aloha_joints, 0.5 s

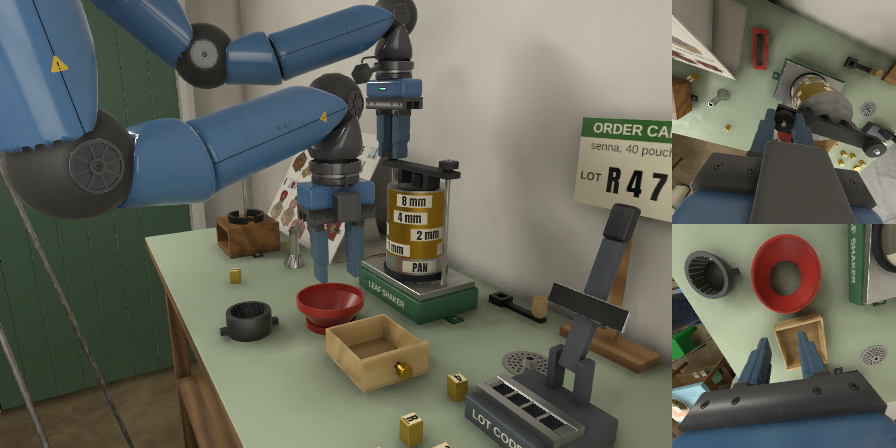R joints -20 4 99 0 -103 116, 438 -85 122, 0 -1 -100, 100 -10 0, 38. L joints -14 40 68 0 -108 23, 641 80 256, 0 0 -100, 16 -99 0, 27. Torso joints 825. Base. Camera 148 -641 361, 44 85 -27, 88 -47 -2
[-0.238, 0.706, 1.178, -0.002, -1.884, 0.394, 0.28, -0.354, 0.074, 1.726, -0.008, -1.802, 2.018, 0.41, 0.825, 0.000, 0.000, 0.000]

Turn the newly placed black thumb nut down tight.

[-0.237, 0.706, 1.178, 0.000, -1.882, -0.715, 0.00, -0.353, 0.074, 1.726, -0.008, -1.802, 2.018, 0.41, 0.825, 0.000, 0.000, 0.000]
